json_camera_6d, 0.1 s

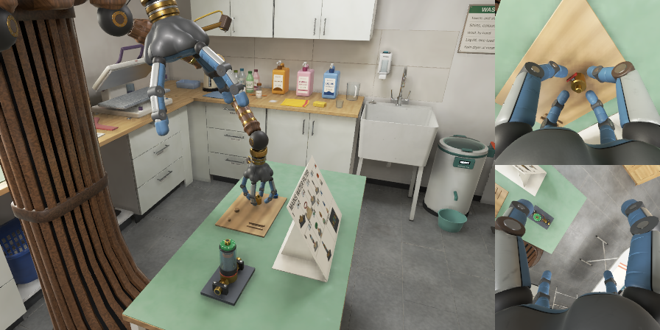R -100 -113 700, 31 91 27, -50 40 -77, 195, tips 0 -110 179, 109 0 179, 0 109 179, -109 0 179. L 48 150 1561, 0 90 43, 36 -40 84, 58, tips 0 39 179, 39 0 179, 0 -39 179, -39 0 179. Base. Camera 847, 0 -90 -43
{"right": {"position": [-0.100, -0.113, 0.700], "rotation": [0.810, -0.103, -0.577, -0.497, 0.400, -0.770], "gripper": 0.195, "thumb": [0.000, -0.110, 0.179], "index": [0.109, 0.000, 0.179], "middle": [0.000, 0.109, 0.179], "ring": [-0.109, 0.000, 0.179]}, "left": {"position": [0.048, 0.150, 1.561], "rotation": [-0.932, -0.155, 0.328, 0.363, -0.403, 0.841], "gripper": 0.058, "thumb": [0.000, 0.039, 0.179], "index": [0.039, 0.000, 0.179], "middle": [0.000, -0.039, 0.179], "ring": [-0.039, 0.000, 0.179]}, "base": [0.000, 0.000, 0.000]}

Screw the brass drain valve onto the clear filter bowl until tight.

{"right": {"position": [-0.100, -0.113, 0.700], "rotation": [0.810, -0.103, -0.577, -0.497, 0.401, -0.770], "gripper": 0.195, "thumb": [0.000, -0.110, 0.179], "index": [0.109, 0.000, 0.179], "middle": [0.000, 0.109, 0.179], "ring": [-0.109, 0.000, 0.179]}, "left": {"position": [0.048, 0.150, 1.561], "rotation": [-0.932, -0.153, 0.328, 0.362, -0.403, 0.840], "gripper": 0.057, "thumb": [0.000, 0.036, 0.179], "index": [0.037, 0.000, 0.179], "middle": [0.000, -0.037, 0.179], "ring": [-0.037, 0.000, 0.179]}, "base": [0.000, 0.000, 0.000]}
